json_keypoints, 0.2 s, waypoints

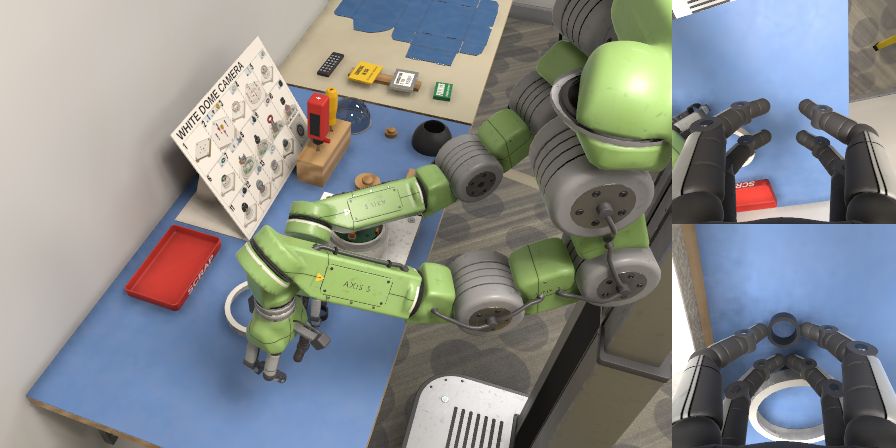R 462 112 18, 0 0 -100, -11 99 0, 30, tips 18 -23 147, 18 23 147, -18 8 147, -18 -6 147. L 435 327 169, 0 0 -100, 26 97 0, 27, tips 19 22 147, 18 -22 146, -18 -21 146, -18 22 147. Base. Camera 195 798 1042, 21 -66 -72, -95 -32 2
{"right": {"points": [462.1, 112.3, 137.5, 464.6, 87.5, 17.5, 459.0, 137.4, 17.6], "thumb": [18.4, -23.0, 147.1], "index": [18.4, 23.2, 147.2], "middle": [-18.4, 7.9, 147.2], "ring": [-18.4, -6.3, 147.3]}, "left": {"points": [434.5, 326.9, 288.9, 440.8, 349.4, 168.8, 428.5, 303.6, 168.9], "thumb": [18.7, 21.7, 146.7], "index": [18.4, -21.7, 146.3], "middle": [-18.4, -21.1, 146.3], "ring": [-18.4, 21.6, 146.6]}, "base": [0.0, 0.0, 0.000]}

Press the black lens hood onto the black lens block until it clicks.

{"right": {"points": [462.2, 112.3, 137.4, 463.0, 102.5, 17.4, 460.7, 122.4, 17.4], "thumb": [18.4, -4.0, 140.1], "index": [18.4, -2.8, 137.2], "middle": [-18.4, -15.1, 134.2], "ring": [-18.4, 16.7, 134.3]}, "left": {"points": [434.8, 326.5, 288.8, 441.0, 349.3, 168.8, 428.6, 303.4, 168.9], "thumb": [18.7, 22.5, 146.4], "index": [18.4, -21.6, 146.3], "middle": [-18.4, -20.7, 146.4], "ring": [-18.4, 21.4, 146.6]}, "base": [0.1, -0.2, 0.000]}
